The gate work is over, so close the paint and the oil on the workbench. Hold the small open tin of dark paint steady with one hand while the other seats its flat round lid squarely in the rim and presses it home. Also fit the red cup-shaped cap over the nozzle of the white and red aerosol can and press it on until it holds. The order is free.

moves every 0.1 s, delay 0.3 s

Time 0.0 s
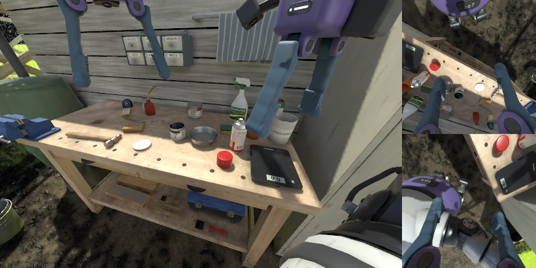C532 R530520295500600500587500550100e607486301 L472509309500600500413500450100e426475247

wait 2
R501500503500501501500
R503500507501502501500
R506500512501504502500e508506497
R508501516501506503500e512509495
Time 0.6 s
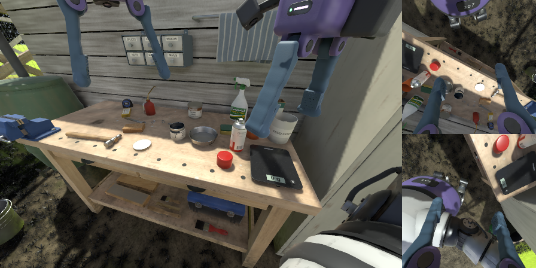C532 R530520295500600500587500550100e607486300 L472509309500600500413500450100e426475247

R510502519502507504500e514512496
R512503523502508504500e515515497
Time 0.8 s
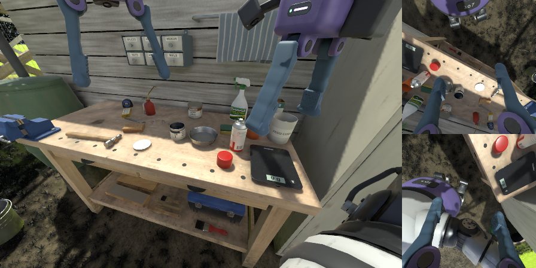C532 R531520297499600501587501548100e608487301 L472509309500600500413500450100e425475247

R515504527502508505500e517518497
R518506529502509505500e518522497
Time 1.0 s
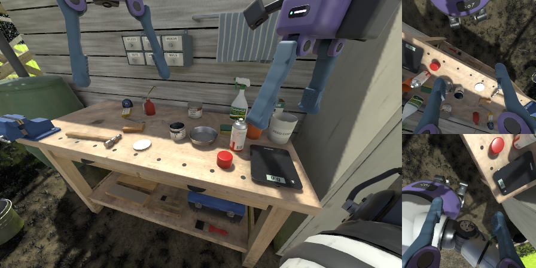C532 R532520300496600501590503544100e611489300 L472509309500600500413500450100e426475247

R520509531502510505500e518525498
R521513532502510505500e518528499
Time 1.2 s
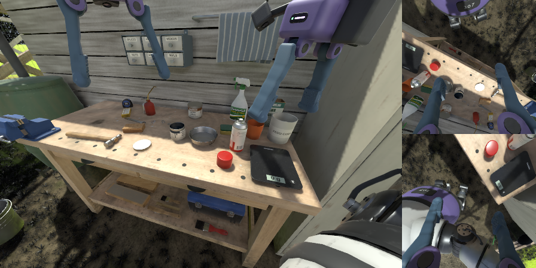C532 R535521305493600503592505539100e614492299 L472509309500600500413500450100e425475247

R521517532501509505500e517531501
R521521533500509505500e514534504
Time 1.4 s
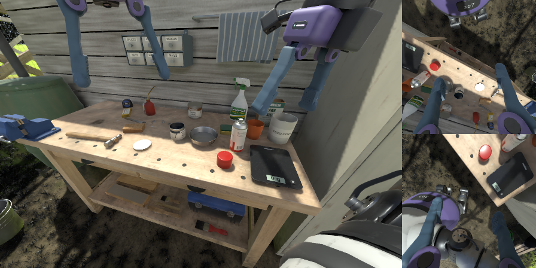C532 R539522312489599505594509533100e618497299 L472509309500600500413500450100e425475247

R519525532500508504500e511535506
R515529531499507503500e508536509
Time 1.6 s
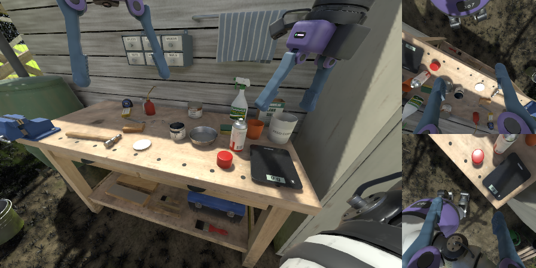C532 R543525319485599506596513526100e622504299 L472509309500600500413500450100e425475247

R511532529499505502500e505535510
R507535528499504501500e502537513
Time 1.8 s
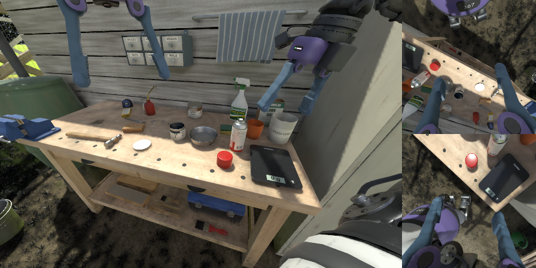C532 R549531328481598507597518517100e627516301 L472509309500600500413500450100e425475247

R502537525499502501500e498537516
R496538523499500500500e494533518
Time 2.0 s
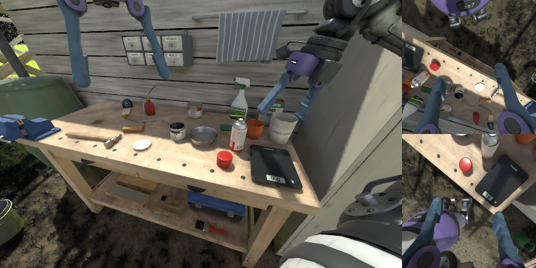C532 R551535333479597507597520514100e628520302 L472509309500600500413500450100e425475247

R490537520499498498500e490531519
R486536517500497497500e487529522
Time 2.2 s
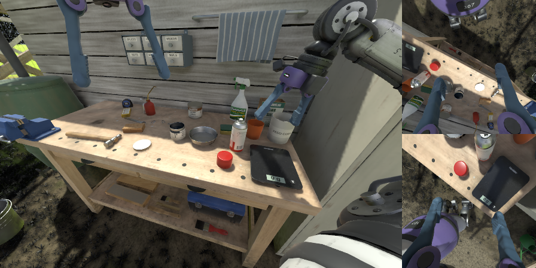C532 R553543339478597506597522510100e628528305 L472509309500600500413500450100e425475247

R482533515501496497500e484525522
R479530512502495496500e483521521
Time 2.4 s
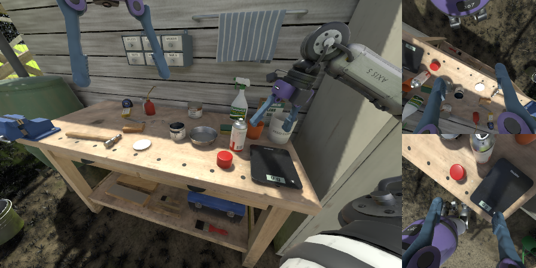C532 R552551345477597505597522510100e626536309 L472509309500600500413500450100e425475247

R477527510502494495500e480517522
R476524508502494495500e481513520
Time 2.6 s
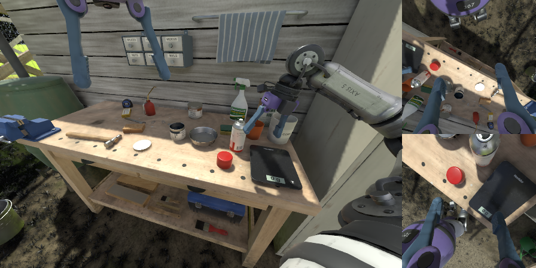C532 R549561349479598504597520512100e623543313 L472510309500600500413500450100e425475247

R477521507503494496500e481511518
R479517506504493496500e482508516
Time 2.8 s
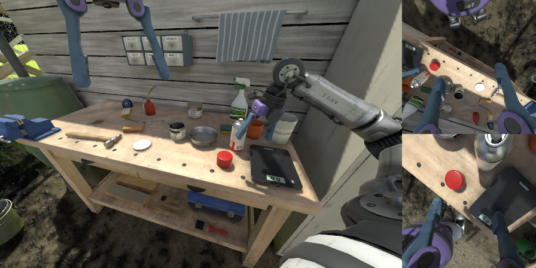C532 R544567351482598504597517516100e619548318 L472509309500600500413500450100e425475247

R480514505504493495500e483505515
R482511503504495496500e483503513
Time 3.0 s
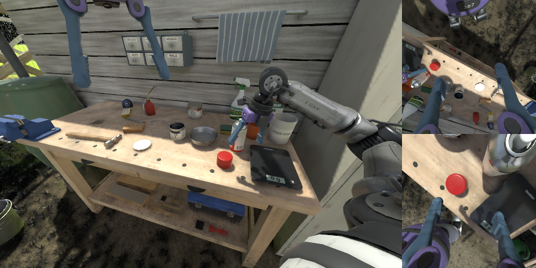C532 R539572353486599505597513521100e614551323 L472509309500600500413500450100e425475247

R485509502504496497500e486502510
R489507502503496497500e489501508
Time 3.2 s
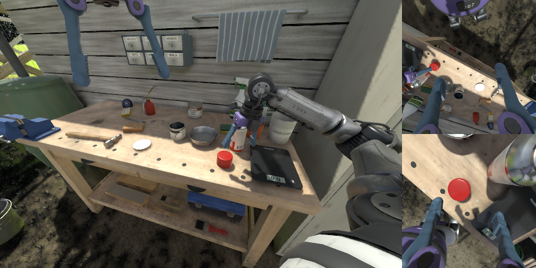C532 R534576355489599507596509527100e610552327 L472509309500600500413500450100e426475247

R492505502502497498500e491500506
R494503501502498499500e496500503
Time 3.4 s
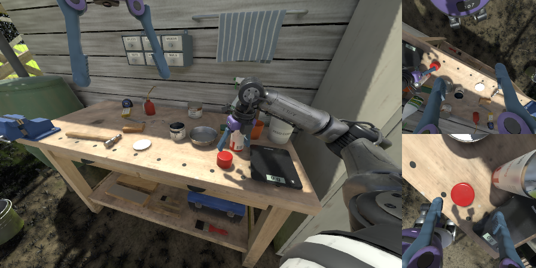C532 R530579355492599509595505531100e606553330 L472509309500600500413500450100e426475247

hold
hold
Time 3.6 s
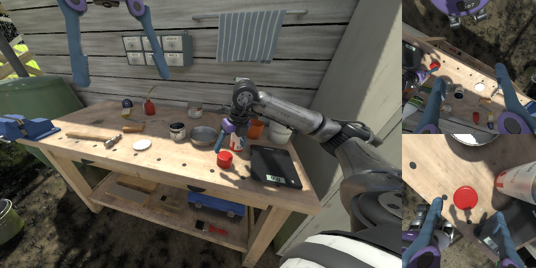C532 R527580356494599512594502534100e604554332 L472509309500600500413500450100e426475247

hold
R497511502500500500484
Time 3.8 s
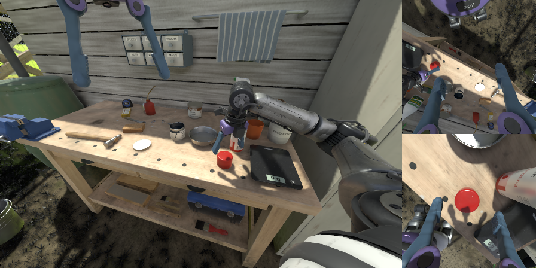C532 R526581356495599513593500536100e602554333 L472509309500600500413500450100e426475247

R493522505
R494527504
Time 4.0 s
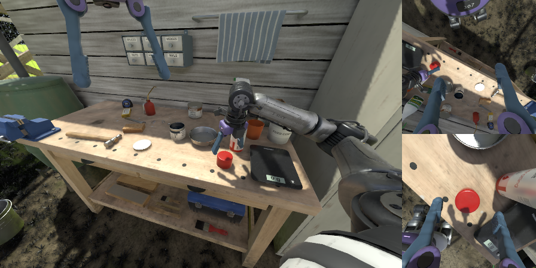C532 R526581356495599513593500536100e602554333 L472509309500600500413500450100e425475247

R497527502
R499525501500500500500
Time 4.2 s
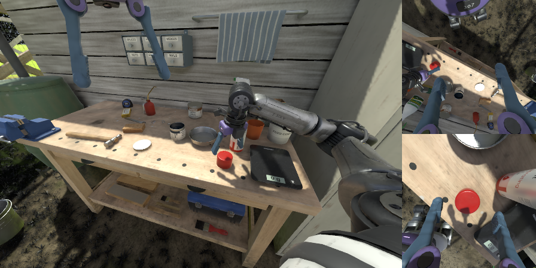C532 R525583356495599513593500536098e602555333 L472509309500600500413500450100e425475247

R500521500
R500513500
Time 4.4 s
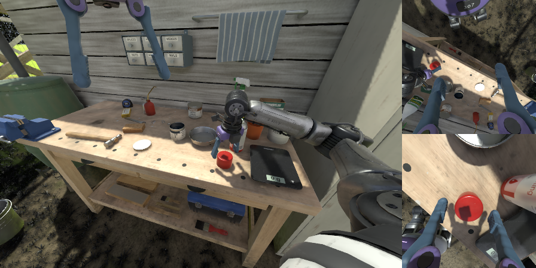C532 R524589357495599513593500536084e602557332 L472509309500600500413500450100e425475247

R500506500
hold
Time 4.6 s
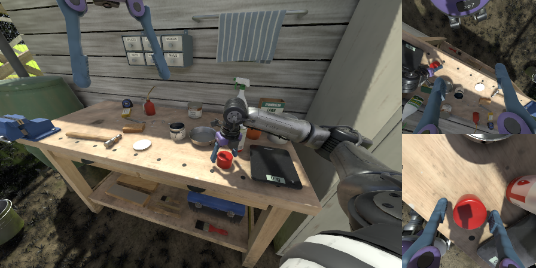C532 R523595358495599513593500536084e602558332 L472509309500600500413500450100e425475247

hold
R500500500500500500476
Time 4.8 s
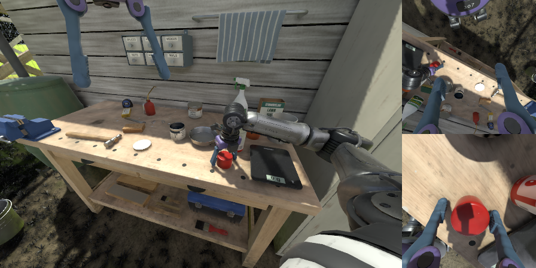C532 R523598358495599513593500536084e602559331 L472509309500600500413500450100e425475247

hold
hold
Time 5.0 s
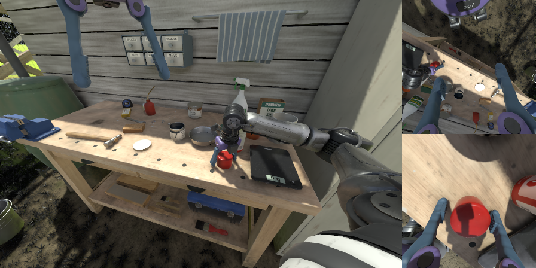C532 R523599358495599513593500536084e603559331 L472509309500600500413500450100e425475247

hold
hold
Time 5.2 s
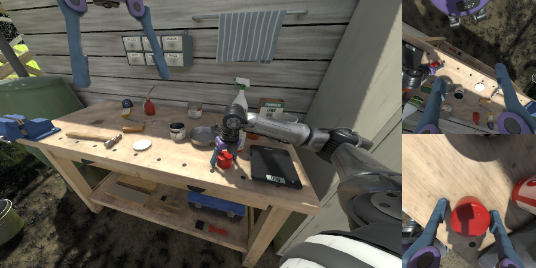C532 R523599358495599513593500536082e603559331 L472509309500600500413500450100e425475247

hold
R500485500
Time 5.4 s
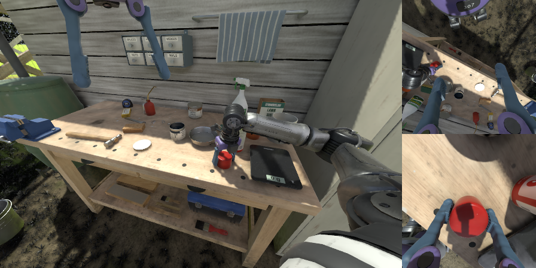C532 R523599358495599513593500536062e603559331 L472509309500600500413500450100e425475247

R500470500
R502460502
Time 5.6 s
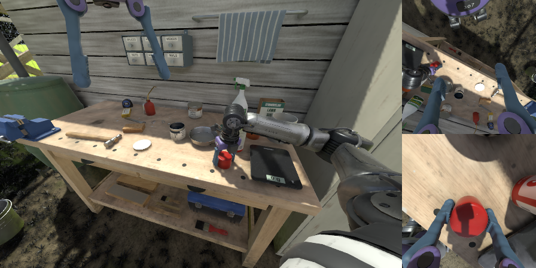C532 R523599358495599513593500536061e603559331 L472509309500600500413500450100e425475247

R504455505
R506452508e496477507
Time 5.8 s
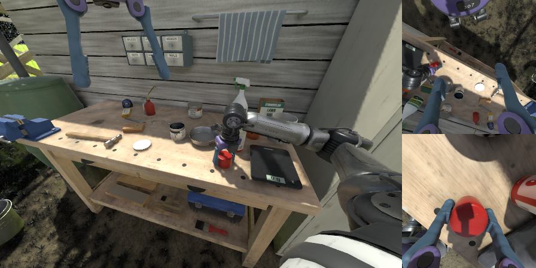C532 R523596358495599513593500536061e602558331 L472509309500600500413500450100e425475247

R507450510e498468506
R509448511e499465504
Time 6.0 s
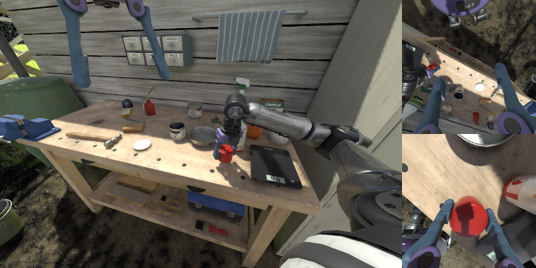C532 R524588358495599513593500536061e601556333 L472509309500600500413500450100e425475247

R509450512e498466502 Le499500500
R513456517e501469499
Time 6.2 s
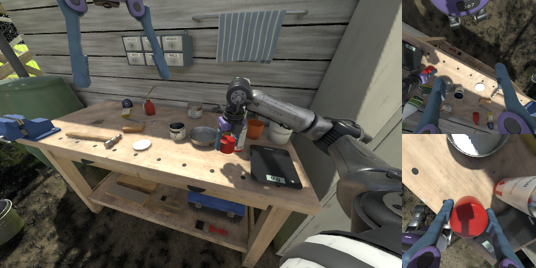C532 R525577360495599513593500536061e600551334 L472509309500600500413500450100e425475247

R518465523e503472496
R525484531e509481492
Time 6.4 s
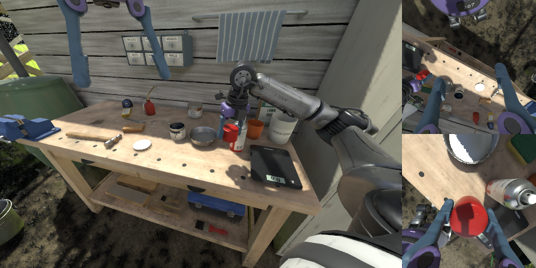C532 R527565362495599513593500536061e600544335 L472510309500600500413500450100e425475247

R529501535e509493493
R526508531
